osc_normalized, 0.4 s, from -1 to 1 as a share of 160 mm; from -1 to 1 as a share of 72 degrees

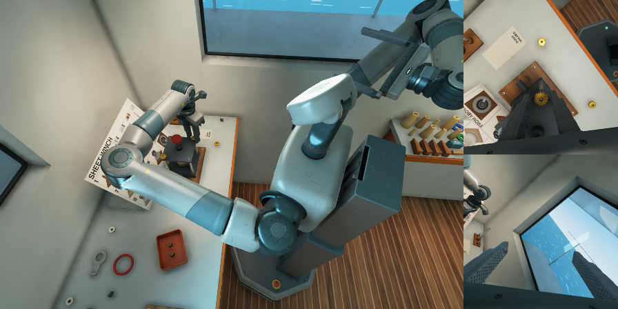R 56 -267 1406, 95 -30 -8, -17 -72 67, 128. L 532 -60 991, 0 0 -100, -99 17 0, 38. Base. Camera 86 430 1783, 26 -50 -82, -89 -45 0

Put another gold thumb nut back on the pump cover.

[0.000, 0.000, 0.000, 0.000, 0.000, 0.000, -1.00, -0.013, -0.026, 0.141, 0.007, -0.001, 0.042, 0.40, 0.000, 0.000, 0.000]
